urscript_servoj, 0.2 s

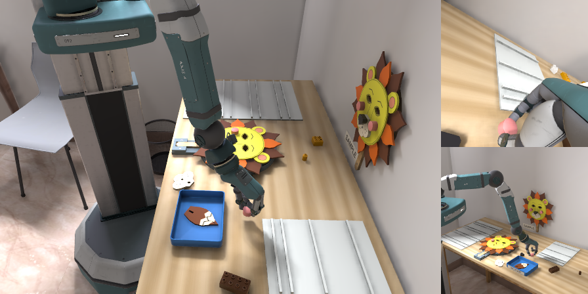R joints -34 78 88 -23 0, 528 333 36, 0 0 -100, 83 56 0, 10, tips 15 30 124, 15 65 125, 7 44 68. Torso joints 824. Base. Camera 1037 86 695, -74 25 -62, 32 95 0
servoj([-0.5916, 1.3662, 1.5328, -0.4019, 0.0037])
rq_move(229)
set_thumb([0.015, 0.030, 0.124])
set_index([0.015, 0.065, 0.125])
set_middle([0.007, 0.044, 0.068])
set_torso([0.824])
set_base([0.000, 0.000, 0.0000])

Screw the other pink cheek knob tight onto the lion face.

servoj([-0.5919, 1.3584, 1.5385, -0.3989, 0.0038])
rq_move(255)
set_thumb([0.016, 0.039, 0.121])
set_index([0.017, 0.056, 0.122])
set_middle([0.007, 0.044, 0.065])
set_base([0.000, 0.000, -0.0001])
